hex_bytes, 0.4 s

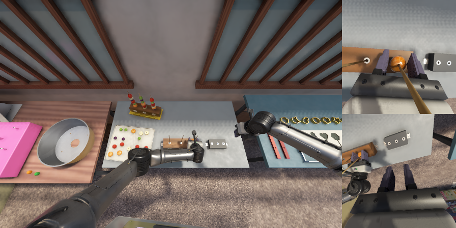R 381 622 177, 0 100 0, 99 0 -10, 24. L 160 831 187, 5 78 62, 100 0 -9, 45. Base. Head 6 64. Camera 940, 0 90 43, 100 0 0

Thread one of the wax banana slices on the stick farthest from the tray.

800800800800800800BE37A77FE7A28008008007DA800800800800800
